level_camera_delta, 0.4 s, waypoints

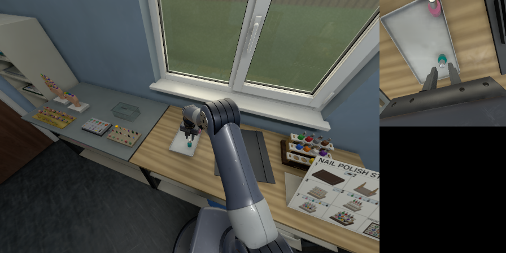R 2 712 532, 0 100 0, 93 0 -36, 28. Base. Camera 810, 0 75 66, 100 0 0

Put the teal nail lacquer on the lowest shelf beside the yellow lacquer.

R499535500500500500500 B500500500
